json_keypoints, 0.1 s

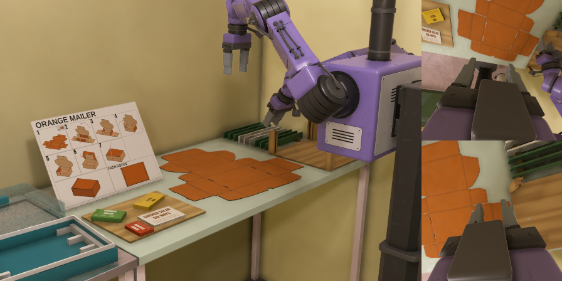R 608 -264 984, 53 -6 -85, -11 -99 0, 41. L 566 3 1227, 4 0 -100, 0 -100 0, 69. Base. Camera -693 1466 1554, 65 -70 -29, -73 -69 1
{"right": {"points": [544.6, -256.5, 1086.2, 611.1, -233.4, 984.4, 604.3, -293.9, 984.5]}, "left": {"points": [560.9, 3.4, 1346.8, 565.9, -41.1, 1226.9, 566.2, 47.9, 1226.9]}, "base": [0.0, 0.0, 0.000]}

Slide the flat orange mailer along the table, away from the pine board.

{"right": {"points": [553.6, -256.7, 1051.3, 618.3, -249.6, 949.5, 615.2, -277.8, 949.5]}, "left": {"points": [568.8, 41.0, 1278.5, 587.5, 1.9, 1160.3, 589.9, 77.8, 1160.0]}, "base": [0.0, 0.0, 0.001]}
